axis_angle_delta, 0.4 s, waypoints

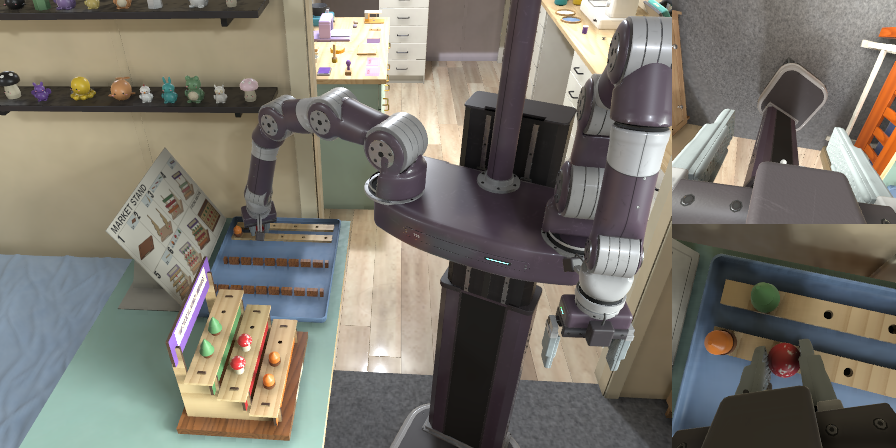R -57 -693 41, -32 -35 -88, -75 67 0, 31. L 268 251 313, 0 0 -100, 43 -90 0, 94. Base. Camera 999 246 1054, -69 -43 -59, -51 86 -4

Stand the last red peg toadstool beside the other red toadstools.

right position: 0.1 0.1 1.1; rotation: -0.55 -0.83 0.00 0.5; gripper: 0.0
left position: 0.0 0.0 0.0
base: 0.0 0.0 0.0
